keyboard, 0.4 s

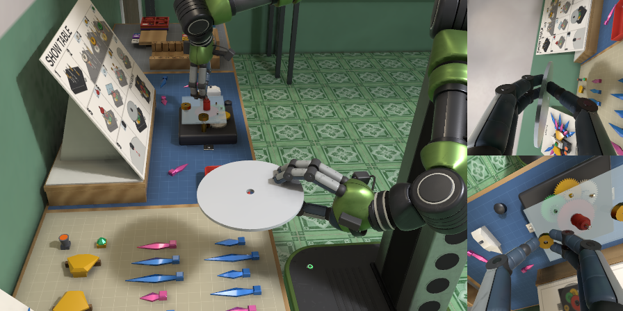R -71 545 1113, -1 100 -1, -22 -1 -98, 14, tips 0 -17 144, 12 15 146, -12 14 146. L 89 447 603, -91 -17 37, -16 99 7, 0, tips 0 9 144, 12 -7 146, -12 -6 146. Base. Camera 625, 1 56 83, 100 -2 0

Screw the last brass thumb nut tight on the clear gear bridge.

R> d1 e23 x14 thumb 0 -5 3 index 0 4 2 middle 0 4 2
